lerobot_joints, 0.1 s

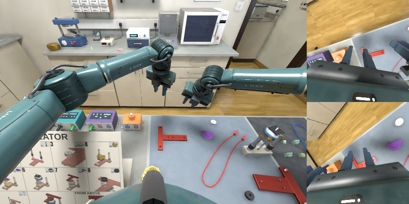R joints 96 41 -110 98 -107 56 89, 558 -165 169, 41 11 -91, -36 -89 -27, 32. L joints 84 1 -80 58 -111 87 24, 589 -31 216, 24 -2 -97, -53 -84 -11, 32. Torso joints 503. Base. Head 0 42. Camera 113 1 577, 74 0 -67, 0 -100 0
{"right_j1.pos": 96.5, "right_j2.pos": 40.8, "right_j3.pos": -109.7, "right_j4.pos": 98.4, "right_j5.pos": -106.8, "right_j6.pos": 56.4, "right_j7.pos": 89.3, "right_grip.pos": 29, "left_j1.pos": 84.5, "left_j2.pos": 0.6, "left_j3.pos": -79.7, "left_j4.pos": 58.5, "left_j5.pos": -111.1, "left_j6.pos": 87.2, "left_j7.pos": 23.9, "left_grip.pos": 29, "t1.pos": 502.6, "forward.pos": 0.0, "left.pos": 0.0, "turn_left.pos": 0.0, "pan.pos": 0.0, "tilt.pos": 42.1}

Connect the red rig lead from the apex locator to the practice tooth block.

{"right_j1.pos": 96.5, "right_j2.pos": 40.8, "right_j3.pos": -109.7, "right_j4.pos": 98.4, "right_j5.pos": -106.8, "right_j6.pos": 56.5, "right_j7.pos": 89.4, "right_grip.pos": 29, "left_j1.pos": 84.5, "left_j2.pos": 0.6, "left_j3.pos": -79.7, "left_j4.pos": 58.6, "left_j5.pos": -111.1, "left_j6.pos": 87.2, "left_j7.pos": 23.9, "left_grip.pos": 29, "t1.pos": 502.6, "forward.pos": -2.4, "left.pos": -35.5, "turn_left.pos": -1.4, "pan.pos": 0.0, "tilt.pos": 42.1}
